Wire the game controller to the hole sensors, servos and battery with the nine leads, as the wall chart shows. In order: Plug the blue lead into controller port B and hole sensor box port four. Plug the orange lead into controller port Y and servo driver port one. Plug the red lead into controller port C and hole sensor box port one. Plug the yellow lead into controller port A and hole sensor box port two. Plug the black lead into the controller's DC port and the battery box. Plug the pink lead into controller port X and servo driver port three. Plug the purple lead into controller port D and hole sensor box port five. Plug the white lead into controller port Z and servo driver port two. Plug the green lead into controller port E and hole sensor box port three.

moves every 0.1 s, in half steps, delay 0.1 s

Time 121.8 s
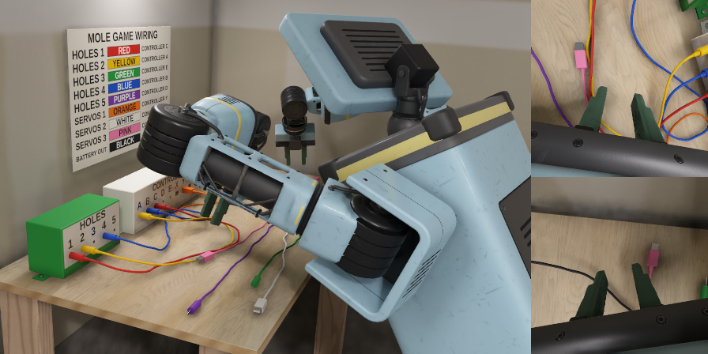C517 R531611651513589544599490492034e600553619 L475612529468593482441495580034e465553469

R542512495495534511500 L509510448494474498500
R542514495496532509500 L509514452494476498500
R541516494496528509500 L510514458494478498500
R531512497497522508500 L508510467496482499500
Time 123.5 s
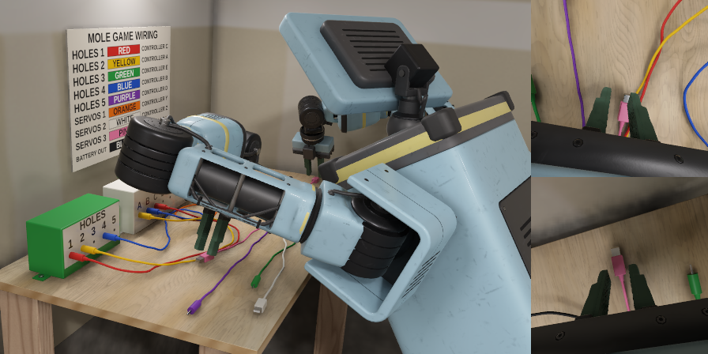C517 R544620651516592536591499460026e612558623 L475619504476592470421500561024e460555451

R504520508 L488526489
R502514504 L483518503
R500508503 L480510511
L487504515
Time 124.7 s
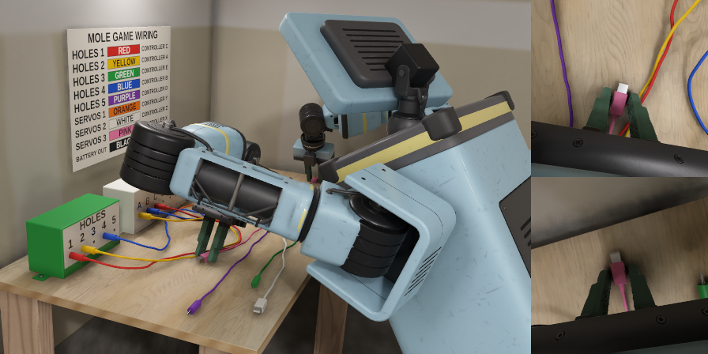C517 R545625653516592536592500460026e612560623 L475625511476592469421500562024e461558459

R500502500500500500474 L504504505501498498476
hold
L499504504503500500500
hold
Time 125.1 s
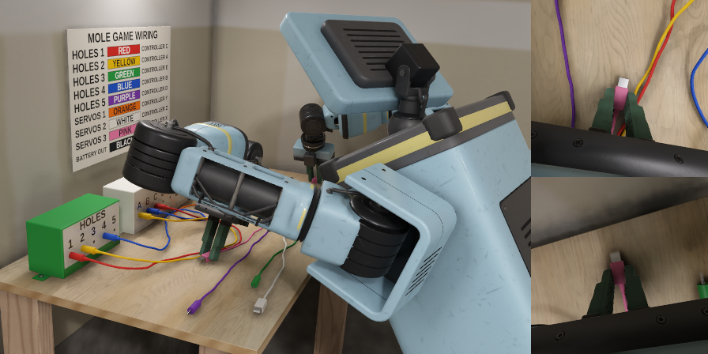C517 R545625653515592537592500460015e612560623 L476625512476592468421501561015e461558460

hold
hold
R502492501e500488497 L499494502
R499480502 L497482500
R493464500499498502500 L496464502500502500500
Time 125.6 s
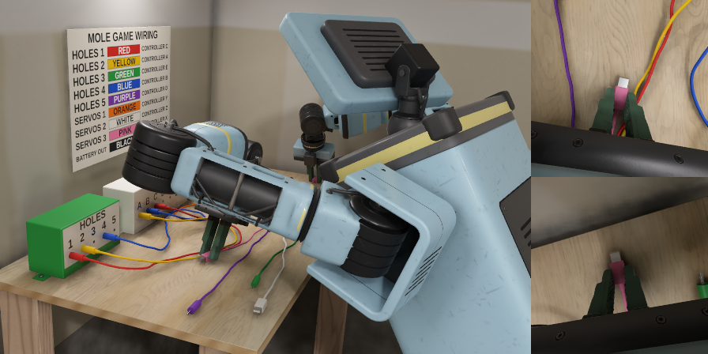C517 R545624653516592537592500460015e613559623 L476624512476592469421500561015e461558460

R487456501500494500500 L495454507500506500500e508472499
R473458503500484500500 L489458516499512502500
R456466504500476500500 L482468526499518502500
R445476506500470500500 L476476534500522500500
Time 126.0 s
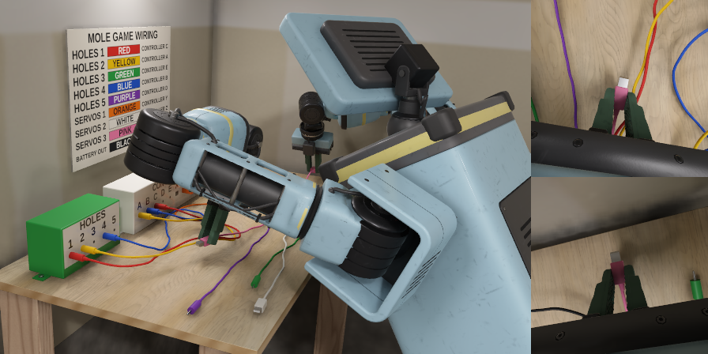C517 R542616653513592537594500466015e611556622 L475616514475592470424500565015e462553460

R439482507500466500500 L474480538500526500500
R438482505500464500500 L475482539499528502500
R439482504500464500500 L475482539499526502500
R441482505500466500500e465492490 L475482539500526500500
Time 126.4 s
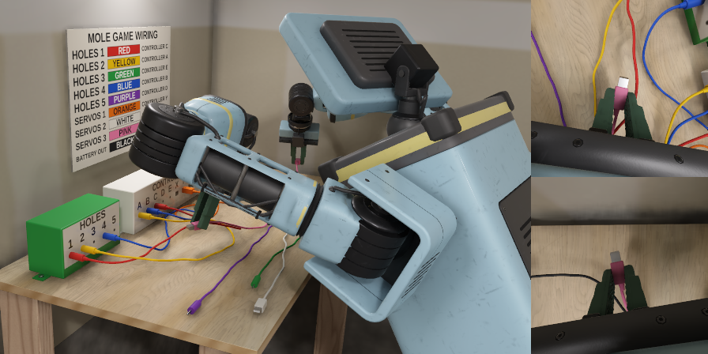C517 R529611654504592539600500490015e604555621 L469611522469592475438501578015e464552463

R441482505502466501500e462494491 L477482540500526500500
R442486499502466501500e470498491 L479488544502528501500
R449492493500466500500e473502493 L486492549500528500500
R455496488500464500500e482500495 L491496555500526500500
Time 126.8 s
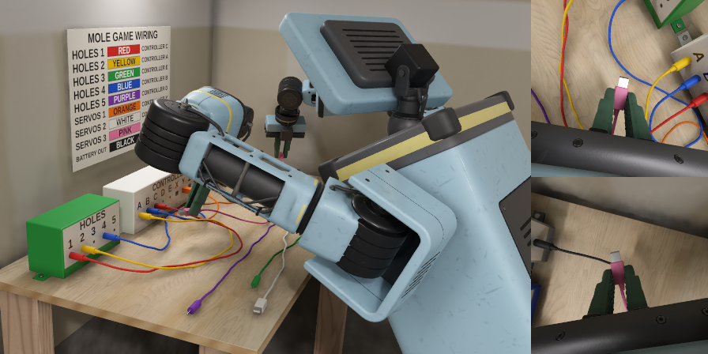C517 R516608655494592539599500517015e596554619 L464608531465592482455500589015e465551467

R460502484500464500500 L497502561500526500500
R462506481500466500500 L500506563500526500500
R462504478499466502500 L500504563502526501500
R463504479499466502500 L499504565502528501500
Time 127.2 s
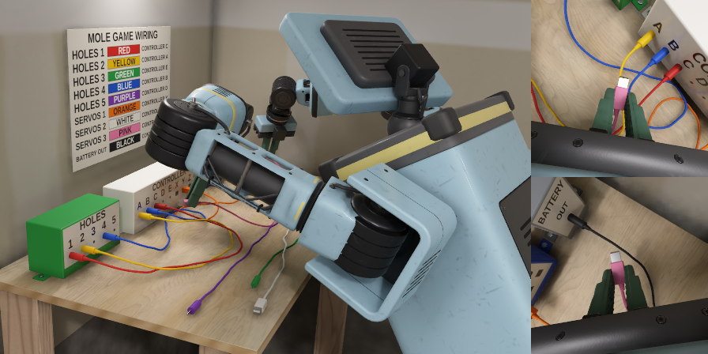C517 R507608651484592536591499542015e592555618 L463608544463592489474501596015e468552475

R463506479500466500500 L500504563500528500500
R462506478500466500500 L500504563500526500500
R463506476500464500500 L500506563500526500500
R464504478500464500500 L500506563500526500500
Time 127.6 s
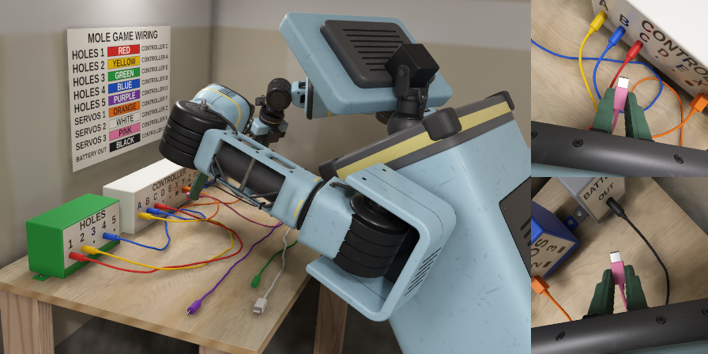C517 R498609647475592530576500565015e589557617 L462609558461592497494501600015e472555484

R464504478500466500500 L500504563502526501500
R463506479500466500500e481506492 L499506560502526501500
R465510483500466500500 L496510555500528500500
R469514488500468500500 L492514543500526500500
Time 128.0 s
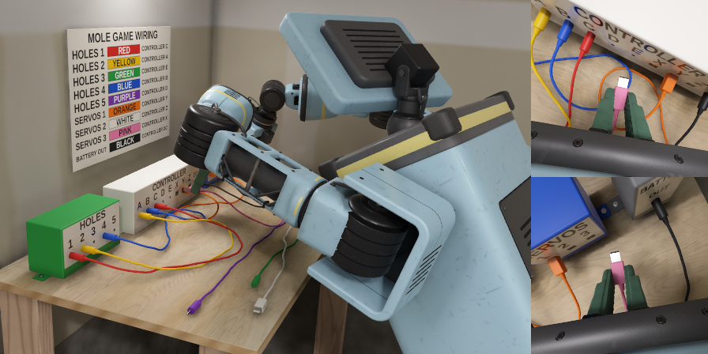C517 R490610642468592522556500583015e585560616 L462610571461592505514501599015e477558493

R475518494500470500500 L488518531502524501500
R481516499499476502500 L489516516502518501500
R490512500500484500500 L493512507500510500500
R497506500 L496506502500506500500
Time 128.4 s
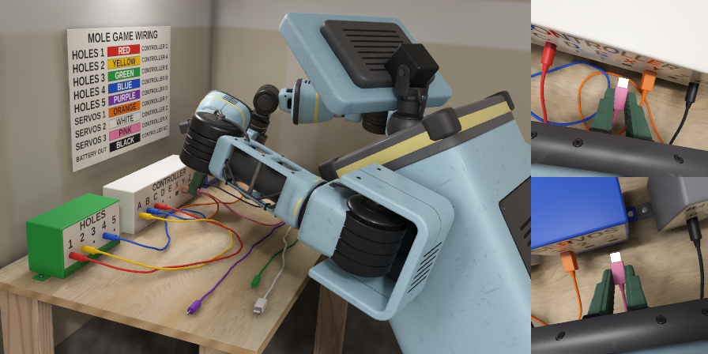C517 R485613640464592514537500593015e580564615 L459614578462592511531501595015e478561496

hold
hold
hold
R495506504 L494504501
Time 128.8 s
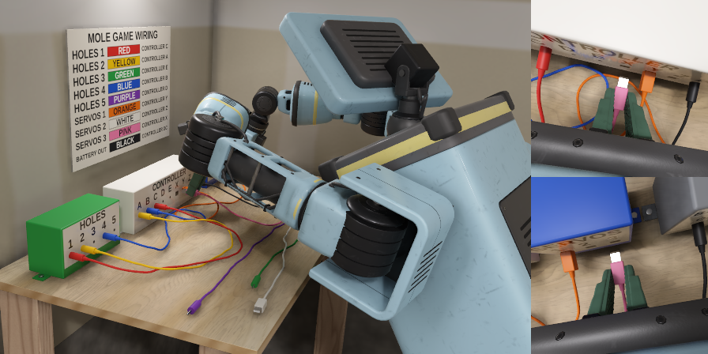C517 R484614640464592514534499594015e580564615 L459614579463592513534501594015e478562496

R491510506 L491508503501500498500
R487512505 L487512505
R485508507499500502500 L484510506
R485504507 L484506506
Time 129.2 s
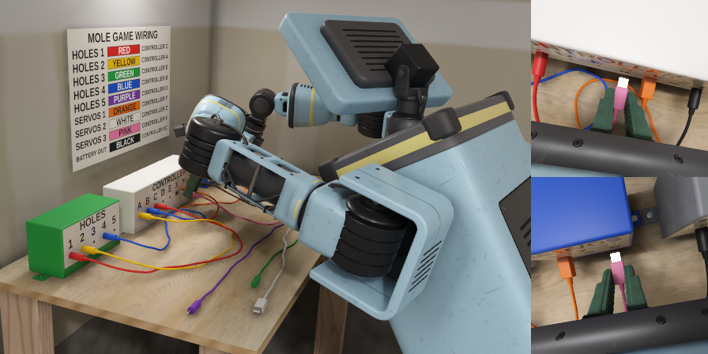C517 R482616641464592513534500594015e578566614 L457616579463592513534500594015e478563496

R485502507 L484500506
R480500508 L481500506
R476500510 L475500507
R476500510 L474500509
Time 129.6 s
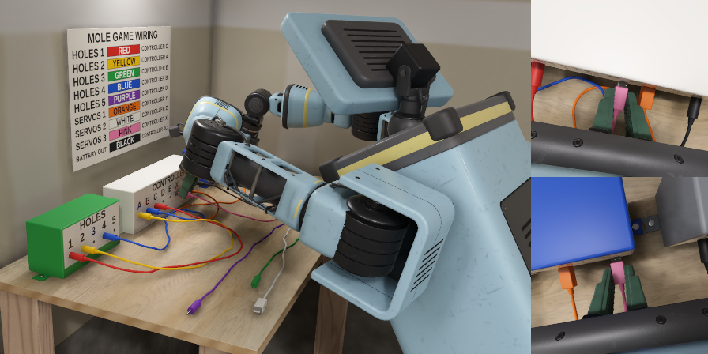C517 R479616643464592512534500594015e573567611 L454617580464592513534500594015e479564497

R477502508 L474500509
R481502506 L476500510
hold
hold
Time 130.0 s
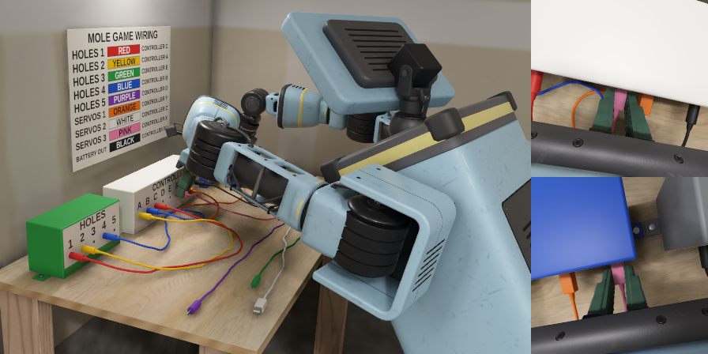C517 R478616643465593512534500594015e569568609 L452617581465593512534501594015e480565499

R494502501 L493500503
R504502498 L503500500
R504502498 L504500498
R504500498500500500500
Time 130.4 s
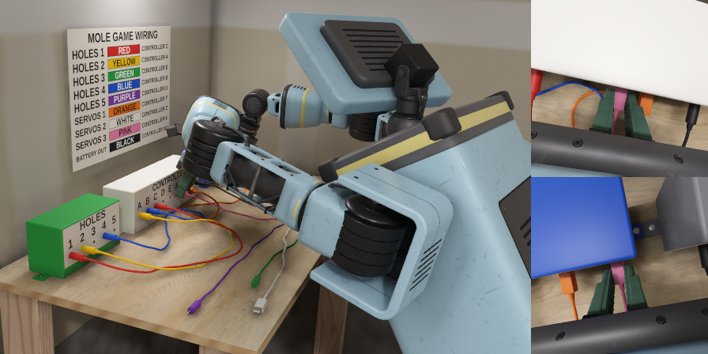C517 R478616643463592513534500594015e572568611 L452617581463592513534500594015e479564498

hold
hold
R502500497498500499510 L502500497500500500510
hold
hold
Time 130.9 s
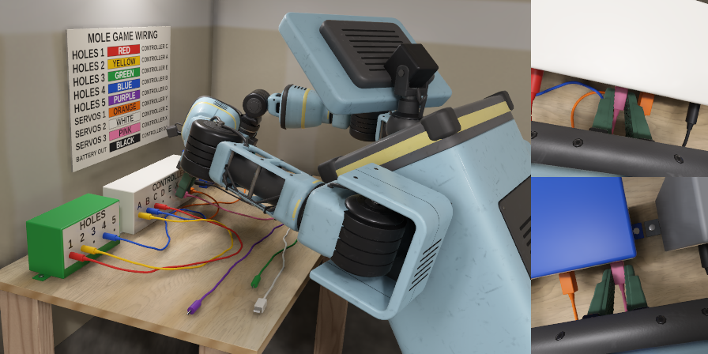C517 R478617643463592513534500594019e572568611 L452617581463592513534500594019e478564497

R502500501
R502496501 L502494501
R503484500e504486501 L503484500
R507470497e507478500 L507470497
